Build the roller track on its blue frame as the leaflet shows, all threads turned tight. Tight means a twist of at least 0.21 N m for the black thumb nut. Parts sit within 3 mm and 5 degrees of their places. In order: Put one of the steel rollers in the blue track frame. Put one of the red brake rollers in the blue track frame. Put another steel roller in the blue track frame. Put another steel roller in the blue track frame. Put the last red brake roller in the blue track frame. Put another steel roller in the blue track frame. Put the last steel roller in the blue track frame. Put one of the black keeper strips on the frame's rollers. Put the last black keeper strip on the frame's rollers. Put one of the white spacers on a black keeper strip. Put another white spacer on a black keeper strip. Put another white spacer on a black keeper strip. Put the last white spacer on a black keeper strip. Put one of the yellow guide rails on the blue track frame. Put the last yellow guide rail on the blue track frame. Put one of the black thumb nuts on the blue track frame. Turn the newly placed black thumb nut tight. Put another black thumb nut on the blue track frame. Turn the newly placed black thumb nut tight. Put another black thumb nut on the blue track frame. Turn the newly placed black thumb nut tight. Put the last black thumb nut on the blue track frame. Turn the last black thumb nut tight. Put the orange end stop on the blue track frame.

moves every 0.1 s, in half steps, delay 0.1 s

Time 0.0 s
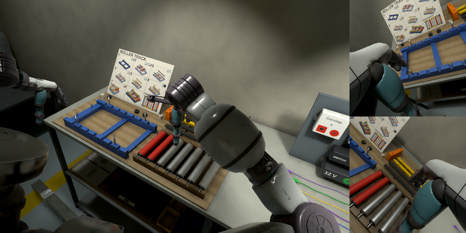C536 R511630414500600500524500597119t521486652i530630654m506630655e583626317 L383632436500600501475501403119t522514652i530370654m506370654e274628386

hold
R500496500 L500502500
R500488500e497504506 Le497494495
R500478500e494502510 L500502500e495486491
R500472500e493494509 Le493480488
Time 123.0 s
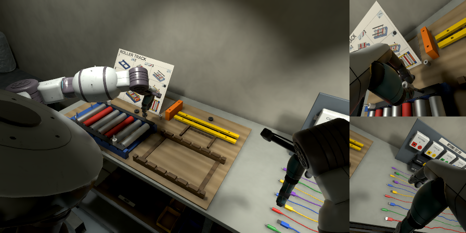C536 R584616344500600500571500570119t521486652i530630654m506630655e593618228 L472659486483598508471502404008t521457652i530428654m506427654e359621440

L500514500
hold
hold
hold
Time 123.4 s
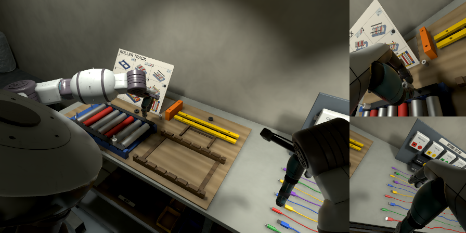C536 R584615344500600500571500570119t521486652i530630654m506630655e593618228 L472662486486599508471503404008t521457652i530428654m506427654e357621439

L498520501
L498542501
L500554500
L500548500t503489497i500508497m500503499
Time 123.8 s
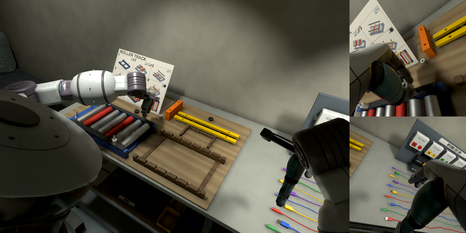C536 R584615343500600500571500570119t521486652i530630654m506630655e593618228 L472666486486599507470503405008t521457652i530428654m506427654e357622439

L500534500t501496499i500503499m500501500
L500518500t500501500i500499500m500499500
L500504500
Lt500501500i500499500
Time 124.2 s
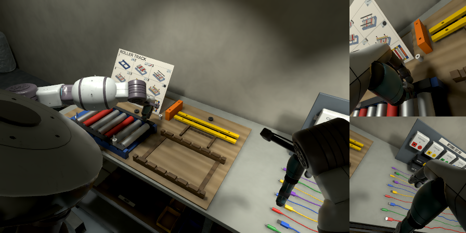C536 R584615344500600500571500570119t521486652i530630654m506630655e593618228 L472673486486599507471503404011t521458653i530427654m506427654e356624438

L500498500i500499500m500499500
L500490500t500503500i500497500m500497500
L500460500t500506500i500493500m500493500
L503434501499498498500t500502500i500497500m500498500e503476505
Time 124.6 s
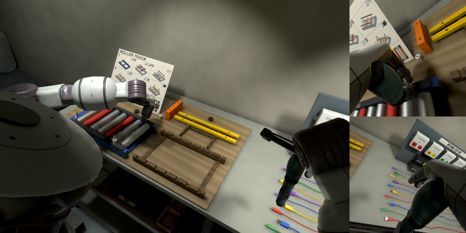C536 R584615344500600500571500570119t521486652i530630654m506630655e593618228 L472673486486599508471503404014t521459653i530425655m506425654e356624438

L515432505500490493500t500503500i500497500m500497500e517482509
L529454511501480486500t501501500
L543490514501472481500
L548518518500468479500
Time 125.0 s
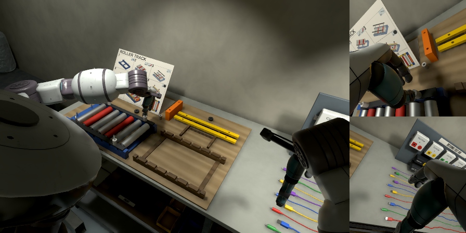C536 R584615343500600500571500570119t521486652i530630654m506630655e593617228 L475660487491599507477505403023t521463653i530420654m506421654e359622440

L544534520501468478500
L539534523503468477500
L532534527503466477500
L526532533501466478500
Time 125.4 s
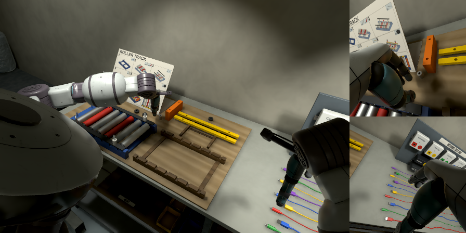C536 R584616344500600500571500570119t521486652i530630654m506630655e593618228 L484666491504600506501506400023t522464653i530420655m506420654e368627442

L518536538501466478500e523520503
L512534544503468477500
L506534550503468477500
L502532550501468478500
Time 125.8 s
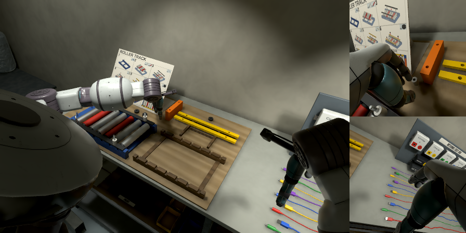C536 R584616344500600500571500570119t521486652i530630654m506630655e593618228 L489672499518598509525505403023t522464653i530420655m506420654e373632442

L500530544501470481500
L502522536503476485500
L502514520502486492500
L501504506
